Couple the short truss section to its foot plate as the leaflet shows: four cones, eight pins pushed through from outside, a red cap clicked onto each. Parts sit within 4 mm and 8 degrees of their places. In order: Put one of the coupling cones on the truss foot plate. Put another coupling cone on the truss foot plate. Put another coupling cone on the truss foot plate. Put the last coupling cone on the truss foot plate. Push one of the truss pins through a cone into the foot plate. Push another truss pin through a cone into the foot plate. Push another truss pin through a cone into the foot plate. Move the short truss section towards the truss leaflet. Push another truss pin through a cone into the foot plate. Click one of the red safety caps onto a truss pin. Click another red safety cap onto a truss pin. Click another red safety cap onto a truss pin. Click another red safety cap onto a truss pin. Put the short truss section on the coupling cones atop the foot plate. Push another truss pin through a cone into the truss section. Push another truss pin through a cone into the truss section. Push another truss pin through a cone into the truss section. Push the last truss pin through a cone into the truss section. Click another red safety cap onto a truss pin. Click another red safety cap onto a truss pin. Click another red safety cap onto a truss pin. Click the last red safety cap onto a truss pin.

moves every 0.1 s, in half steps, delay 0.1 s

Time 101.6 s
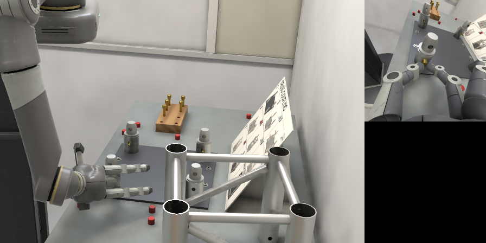C524 R452678543529548582595474481005t500485676i530622659m500513678r470625656e412550506

R505478466496492495500t500478500m500520500
R513462459489484491500t500477500m500523500
R520448459485478490500m500517500
R526440462483474489500
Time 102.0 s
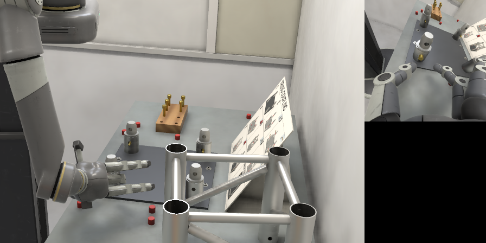C524 R454672535525552582595469491048t500463676i530622659m500534678r470625656e414545506

R527436463482472488500
R526436464483472486500
R526436464483472486500
R526436464482472488500
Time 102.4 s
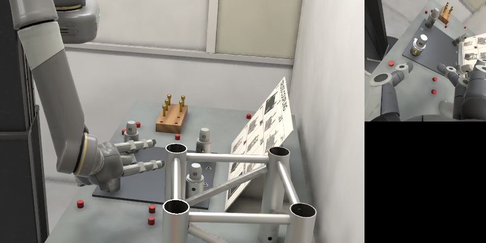C524 R459660528515560578591461513060t500458676i530622659m500540678r470625656e420530507

R527436463482472488500
R526436464482472488500
R529436464482472488500
R535438462481472489500
